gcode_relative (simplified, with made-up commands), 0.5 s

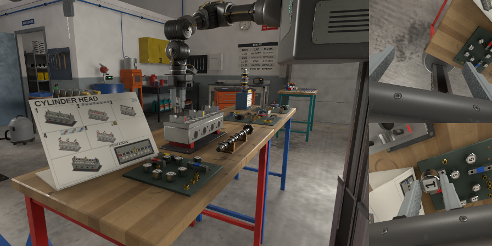R 493 -240 212, 0 1 -100, -94 34 0, 31. L 582 285 469, 0 0 -100, 0 -100 0, 110. Base. Camera 197 679 343, 27 -94 -21, -96 -28 0

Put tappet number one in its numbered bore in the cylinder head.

T1 G91 G1 X16.8 Y-92.9 Z11.1 A-0.4 B0.2 C2.9 S0.0
